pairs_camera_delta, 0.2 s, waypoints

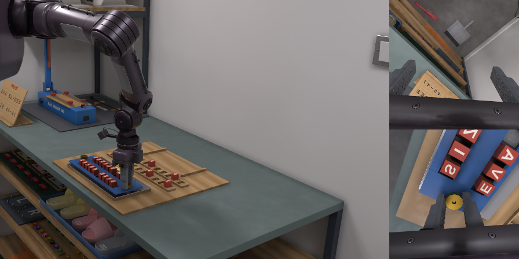R -209 166 1521, -6 95 31, 31 -27 91, 24. L -911 -304 1822, -6 95 31, -99 -9 10, 110. Base. Camera 683, 5 -95 -31

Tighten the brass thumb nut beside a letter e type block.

R: position x=+1 y=-1 z=+1 rotation rx=+0.3 ry=+0.1 rz=-0.3 grip=+15 | L: position x=+0 y=+0 z=+0 rotation rx=+0.1 ry=+0.0 rz=+0.0 | base forward=+0 left=+0 turn_left=+0.0
